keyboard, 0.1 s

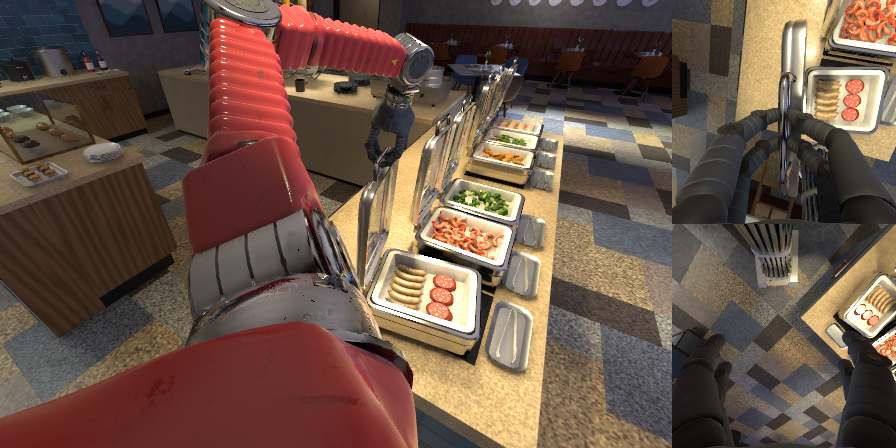R 357 125 64, 0 100 0, -21 0 98, 126, tips 18 -74 147, 18 74 147, -18 74 147, -18 -74 147. L 118 320 704, -10 97 23, 91 18 -38, 2, tips 18 8 148, 18 -9 148, -18 -7 147, -18 7 147. Camera 835, 0 60 80, 100 0 0

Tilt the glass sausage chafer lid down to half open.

L> d1 s1 x1 thumb 0 -6 -3 index 0 9 -4 middle 0 9 -5 ring 0 -9 -5
